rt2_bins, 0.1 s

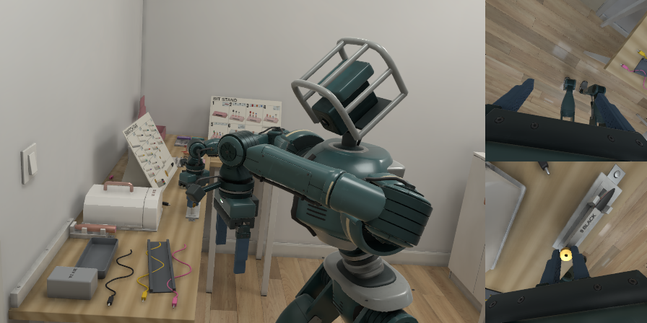R 280 -574 54, 0 -1 -100, -87 -50 0, 20. L 410 239 278, 0 0 -100, 0 -100 0, 110. Base. Camera 700 1053 712, -33 -90 -28, -94 32 9

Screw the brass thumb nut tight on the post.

0 128 128 128 129 126 89 232 128 128 128 128 128 128 0 128 128 128
